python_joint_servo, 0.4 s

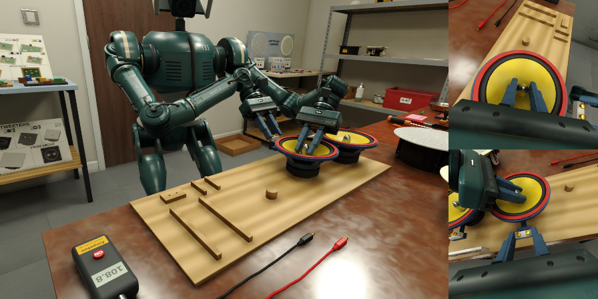R joints 59 -6 -72 99 13 -100 -112, 466 128 87, 73 14 -67, 18 -98 0, 33. L joints 51 31 -31 81 -102 82 -42, 584 144 77, 25 -65 -72, -94 -34 -2, 25. Torso joints 244. Base. Camera 1054 -372 332, -81 46 -37, 48 88 4
right.servo_j([1.036, -0.098, -1.253, 1.727, 0.222, -1.752, -1.946])
right.gripper.move(0.033)
left.servo_j([0.896, 0.534, -0.546, 1.419, -1.779, 1.423, -0.742])
left.gripper.move(0.025)
torso.move(0.244)
base.move(0.000, 0.000, 0.000)

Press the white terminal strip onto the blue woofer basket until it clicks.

right.servo_j([1.043, -0.096, -1.247, 1.656, 0.230, -1.686, -1.966])
right.gripper.move(0.023)
left.servo_j([0.882, 0.520, -0.572, 1.388, -1.798, 1.424, -0.753])
left.gripper.move(0.015)
torso.move(0.242)
